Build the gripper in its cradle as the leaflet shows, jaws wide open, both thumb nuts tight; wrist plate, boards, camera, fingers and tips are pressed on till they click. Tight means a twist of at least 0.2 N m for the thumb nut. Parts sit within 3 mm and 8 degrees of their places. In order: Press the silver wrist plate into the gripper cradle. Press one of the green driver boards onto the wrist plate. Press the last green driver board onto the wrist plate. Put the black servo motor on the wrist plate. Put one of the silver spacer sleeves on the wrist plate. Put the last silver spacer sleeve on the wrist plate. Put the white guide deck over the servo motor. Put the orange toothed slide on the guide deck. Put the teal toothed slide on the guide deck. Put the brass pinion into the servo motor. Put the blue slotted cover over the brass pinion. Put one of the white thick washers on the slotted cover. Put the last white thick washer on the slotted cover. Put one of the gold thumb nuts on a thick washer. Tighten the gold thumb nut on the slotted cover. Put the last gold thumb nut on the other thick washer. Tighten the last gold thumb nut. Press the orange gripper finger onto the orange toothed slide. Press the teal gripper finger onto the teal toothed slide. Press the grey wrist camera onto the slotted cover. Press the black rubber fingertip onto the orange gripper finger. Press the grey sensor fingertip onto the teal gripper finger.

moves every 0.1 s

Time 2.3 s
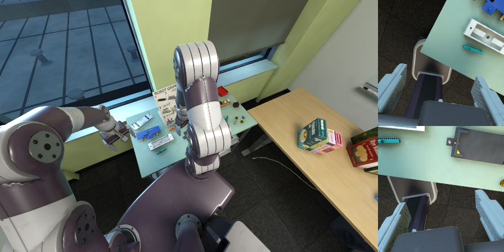C558 R495661350500600500570500572094e505541318 L420649321500600499570500571094e434547270 E455558

R500499498 L500499498
B500500497
B499500488
B497499476
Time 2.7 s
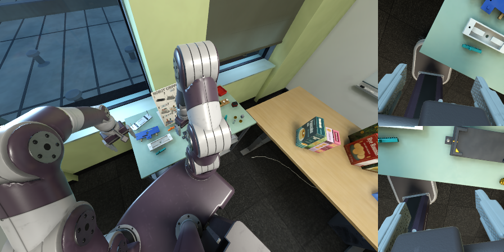C558 R496661349500600500570500572094e505541318 L420649321500600499570500571094e434547269 E455558

R501499499 B496499464
L502499499 B495499454
B493499444
B492499435
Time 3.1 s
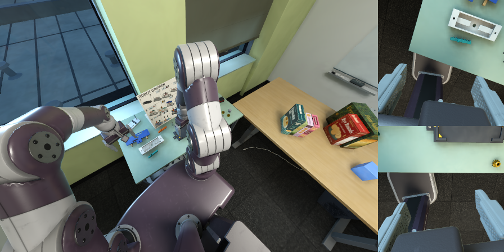C558 R496661349500600499570500572094e503541318 L420649321500600499570501571094e434547268 E455558

B492499428
B492498424
B491498421
B491499420
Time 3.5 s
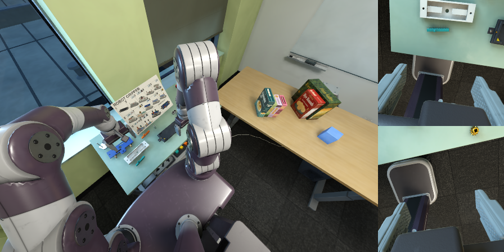C558 R495661349500600499570500572094e503541319 L420649321500600499570501571094e433547268 E455558

B491499420
B491498422
B492498427
B493499435
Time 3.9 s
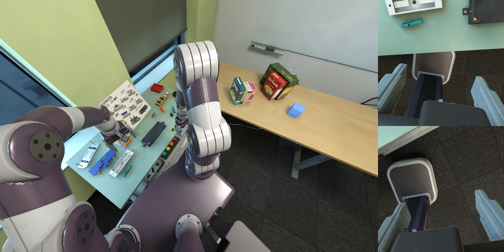C558 R495661350500600500570500572094e503541319 L420649321500600499570501571094e433547269 E455558

B493499442
B494499452
B496499463
B497500475
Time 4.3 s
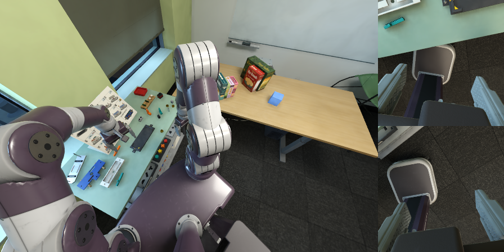C558 R495661350500600500570500572094e504541319 L420649321500600499570501571094e433547269 E455558

B498500486
B500500492
B502501489
B503502478
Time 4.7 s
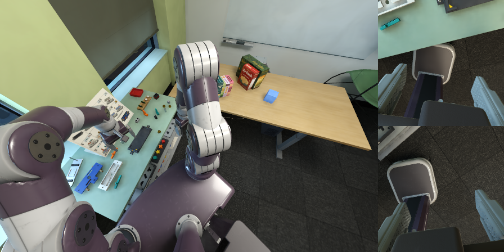C558 R495661350500600500570500572094e505541318 L420649321500600499570501571094e434547269 E455558

B504502465
B505503453
B506504443
B507505436
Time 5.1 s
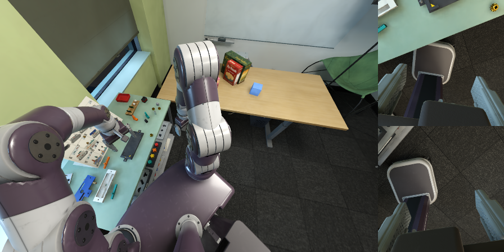C558 R495661350500600500570500572094e504541318 L420649321500600499570501571094e434547268 E455558

B507505429
B508505423
B509505421
B509505419
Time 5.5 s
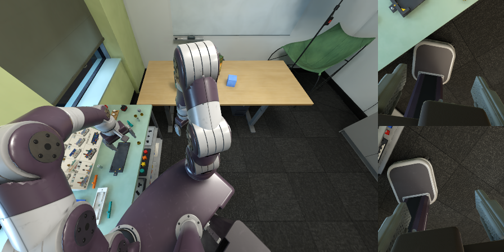C558 R495661350500600500570500572094e503541319 L420649321500600499570501571094e434547268 E455558

B508505420
B508505423
B508505429
B507505437
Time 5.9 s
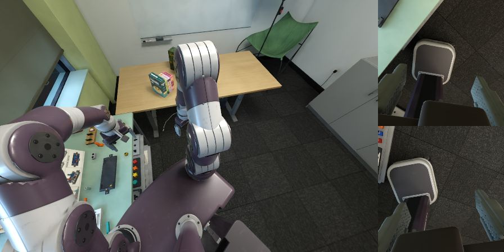C558 R495661350500600500570500572094e504541318 L420649321500600499570501571094e434547268 E455558

B506504444
B505503453
B504502465
B502502477
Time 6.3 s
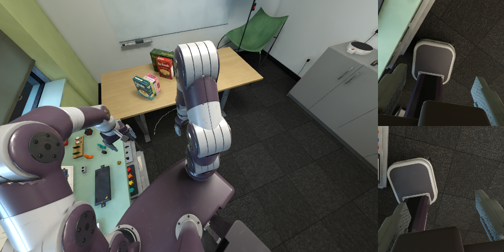C558 R495661349500600500570500572094e505541318 L420649321500600499570501571094e434547269 E455558

B501501489
hold
hold
hold
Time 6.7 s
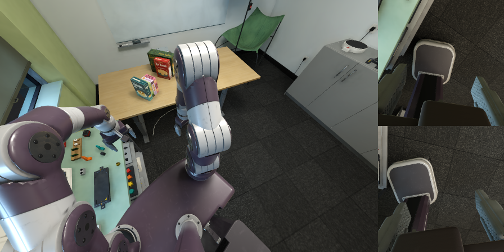C558 R495661350500600500570500572094e505541318 L420649321500600499570501571094e434547270 E455558

hold
hold
hold
E513500
E540500
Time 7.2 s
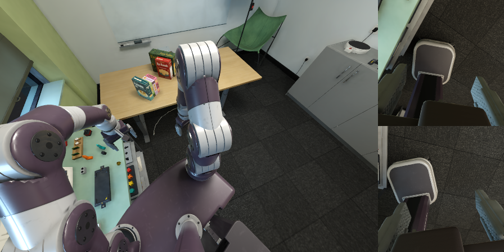C558 R498661350500600500572500570094e507541318 L422649323500600499572501569094e435547271 E456558

E575500
E605500
E624500
E625500
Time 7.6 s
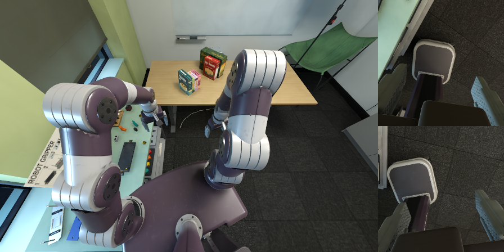C558 R546661341500600500594500534094e541541308 L466649348500600499594501533094e456547296 E481558

E609500
E578500
hold
hold
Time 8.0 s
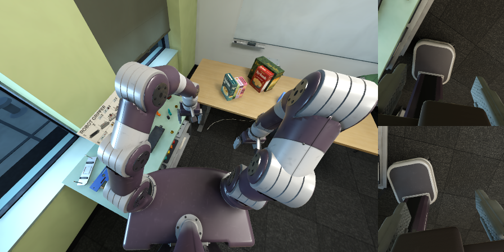C558 R577661321500600500600500502094e562541292 L504649354500600499600501501094e477547307 E499558

hold
hold
hold
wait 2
R491498502500498500500 L491502497500500500486
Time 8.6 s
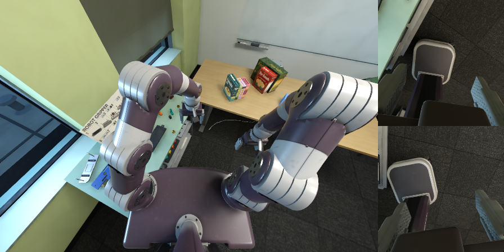C558 R578661320500600500600500501094e562541291 L505649354499600499600501500094e478547308 E500558

R482497506500495500500 L481505494
R469496510500490500500 L467508491
R459495514500485500500 L455511489
R451494517500480500500 L445515486
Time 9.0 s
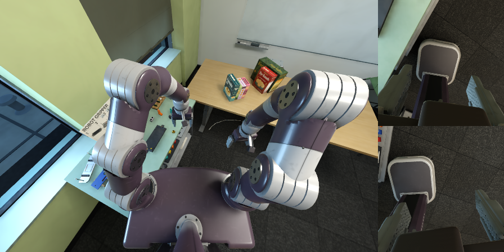C558 R564659326501600499598499518094e556541293 L490653350500600499600500500080e472545307 E500558

R447493520501476501500 L440517485
R446493520501473502500 L438518484
R447494520500471502500 L438518484
R449494519500469501500 L438518484
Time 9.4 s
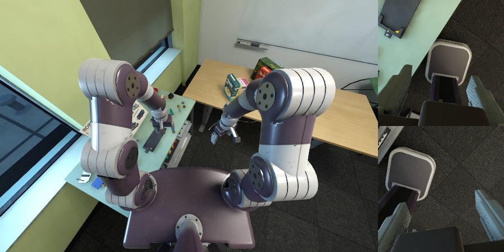C558 R542657334501600499584500555094e547541296 L464661344501600499600499500080e461544308 E500558

R449494519500469501500 L438518484
R448494519500469502500 L438518484
R448494519500469502500 L438518484
R448493520501470501500 L438519483
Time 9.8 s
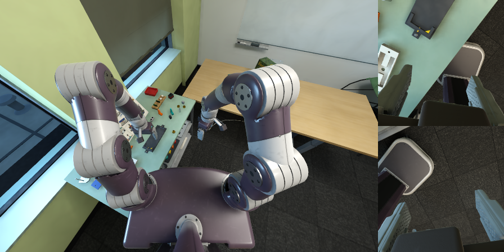C558 R521655342501600499552500586094e537543300 L439669338501600499600499500080e446547310 E500558

R448493520501471501500 L438519483
R448494520500473502500 L437518484
R450494519500476502500 L438518484
R455495517500481501500 L438519484
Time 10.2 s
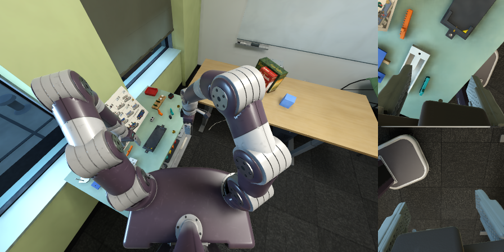C558 R500652350501600499517501599094e527548305 L413678331502600500600498500080e428554310 E500558

R463495514501486501500 L438519484
R474496510501490501500 L438518483
R483497506500494501500 L439518483
L439518484
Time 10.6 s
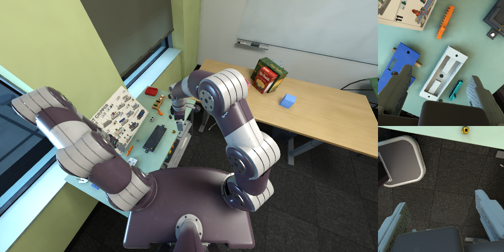C558 R489651355501600499505501600094e521552309 L387686325502600500600498500080e410563307 E500558

R498499500 L439518484
R501500499 L439519484
L438520484
L439520484
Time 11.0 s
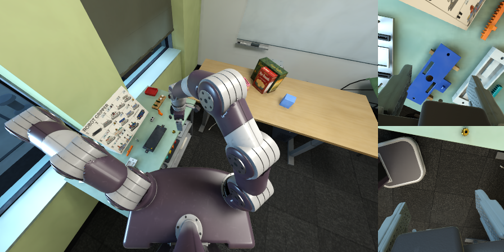C558 R489651355500600499505501600094e521552309 L362695318502600500600498500080e395576301 E500558

L439520484
L440520485
L443520486
L452518488
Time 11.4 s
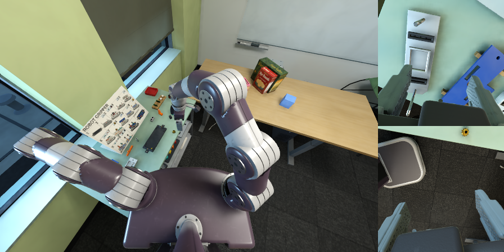C558 R489651355500600499505501600094e521552309 L338704312502600499600498500080e384594295 E500558

L461517490
L476514494501500502500
L489512496
L496506498
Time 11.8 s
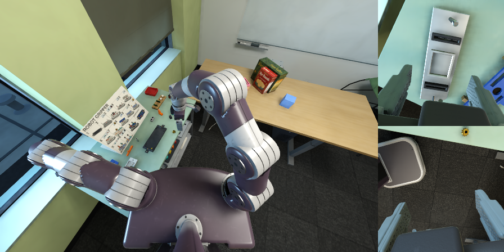C558 R490651355500600499505501600094e521552309 L329710310501600500600499500080e380608292 E500558

hold
hold
L501499500
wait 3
R501499499
R502498499 L502498499
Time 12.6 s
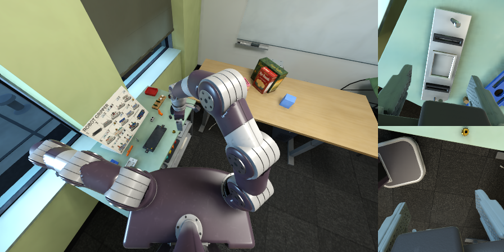C558 R489651355500600499505501600094e521552309 L329710310500600500600500500080e380609292 E500558

R502498498 L502497499
hold
L501498499
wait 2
L502504497
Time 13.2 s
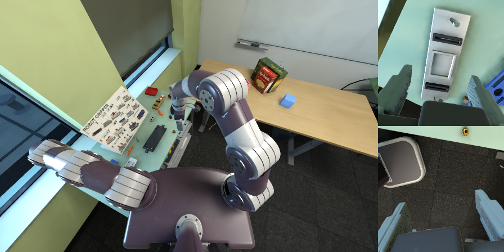C558 R490651354500600499505501600094e521552309 L329710310500600500600500500080e380609292 E500558

L502511495
L502520494
L502526495
L502527497
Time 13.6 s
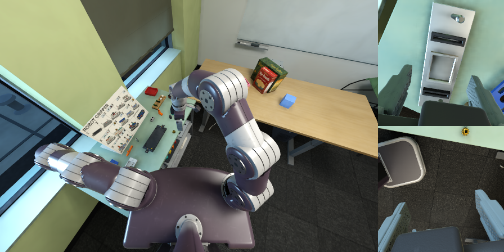C558 R490651354500600499505501600094e521552309 L329718309501600500600499500080e380616291 E500558

L502524498
L501518499
L501511499
L501505499
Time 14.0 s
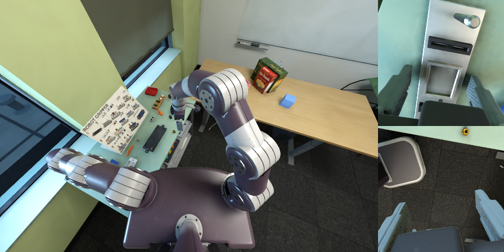C558 R490651354500600499505501600094e522552309 L329726308501600500600499500080e381626290 E500558

hold
hold
L501499499500501500460
L501499499500501500460
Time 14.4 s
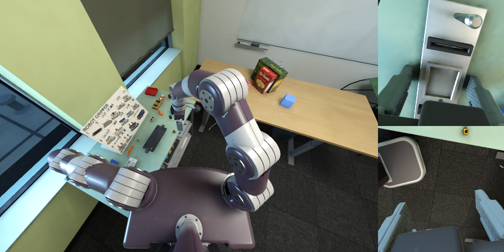C558 R490651354500600499505501600094e521552309 L329727308501600500600499499065e381627290 E500558

L502498499500500500460
L502498499500499500490
L501498499500500500490
L501498499500500500490
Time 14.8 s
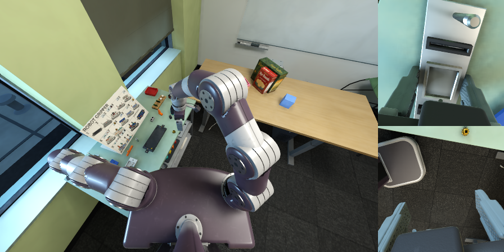C558 R490651354500600499505501600094e521552309 L329727308501600500600499499060e381627290 E500558

hold
hold
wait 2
L502490499
L504480498500501500500
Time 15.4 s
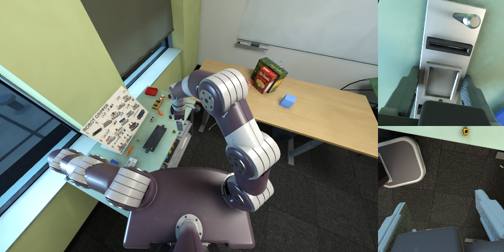C558 R490651354500600499505501600094e522552309 L330726308501600500600499499060e381625290 E500558

L510467494
L522458489500502500500
L537457485500503500500
L549461482500504500500
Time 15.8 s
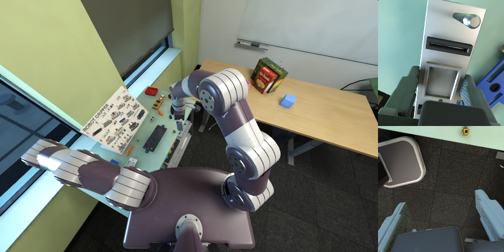C558 R490651354501600499505501600094e522552309 L338712305499600500600501496060e382601290 E500558

L557470482499504499500
Re499502500 L561477484499504498500e515454499
L564484489499505498500
L565487493500505499500
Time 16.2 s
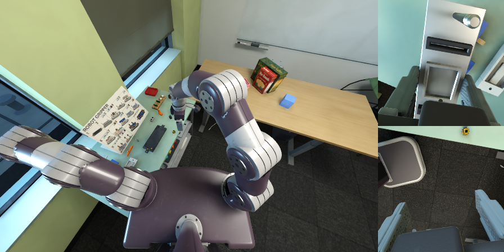C558 R490651355500600499505501600094e521552309 L362702299499600500600501490060e388580289 E500558

L566492500500506499500
L567495505500506499500
Re499501500 L565499512500506499500e517494529
L562501519500506499500
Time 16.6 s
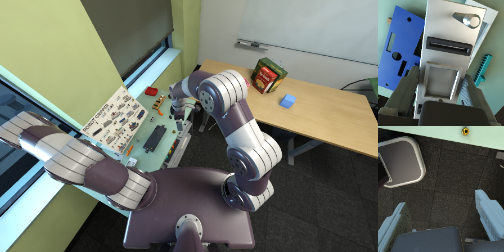C558 R490651355500600499505501600094e521553309 L389701301499600500598501482060e396574297 E500558

L559504527499506499500
L556506534500506499500
L552508540501506499500
R502499499 L546509545501506499500
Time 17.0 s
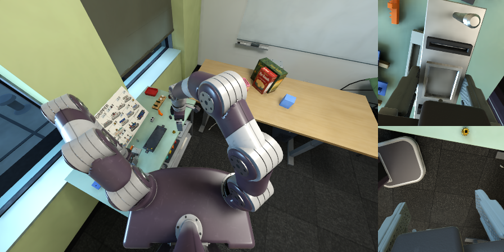C558 R489652354500600499505501600094e521553308 L412704315499600499597500474060e411577316 E500558

L541510549501506499500
L535511553501505499500
L530512556501505499500
L525512558501505500500
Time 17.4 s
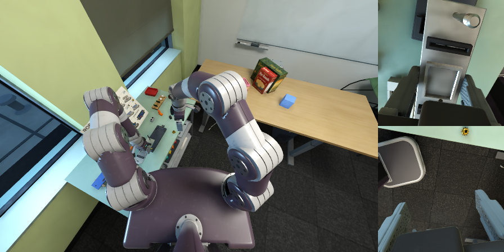C558 R489652354500600499505501600094e521553308 L426710337500600499594499467060e428583331 E500558

L520512558501505500500
L517512556501504500500
L513510550
L508509541502502500500
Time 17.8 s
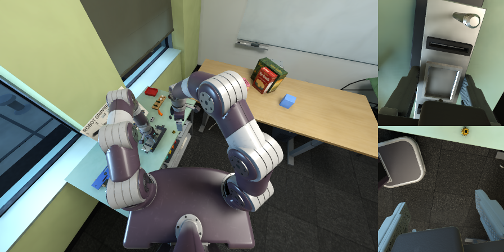C558 R489652354500600499505501600094e521553308 L433716359500600498593499462060e438592338 E500558

L504509526
L502508513501501500500
L501504505
L501500501
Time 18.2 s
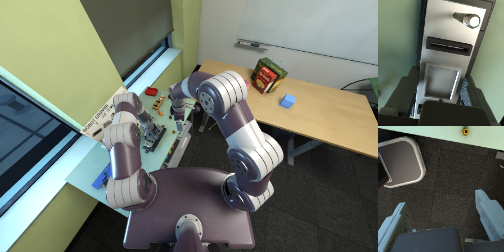C558 R489652354500600499505501600094e521553308 L434720367500600499592499461060e439598340 E500558

hold
hold
hold
L502500499
L503503498
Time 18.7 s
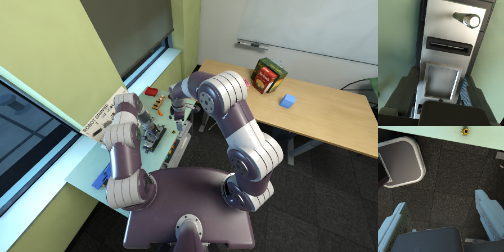C558 R489652354500600499505501600094e521553308 L434720367500600499592499461060e439598340 E500558

L503504498
L502503499501500500500
L502502499
L501501498
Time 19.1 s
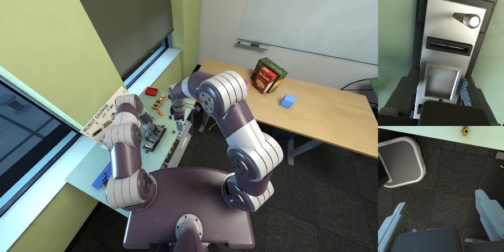C558 R489652354500600499505501600094e521553308 L435723367500600500592500461060e439600341 E500558

L501500498
L501500499
L501502499
L501503500
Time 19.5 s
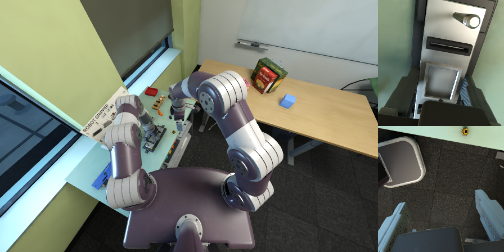C558 R489652354500600499505501600094e521553308 L435724367501600501592500461060e439601341 E500558

L501502499
hold
hold
hold
L501503500
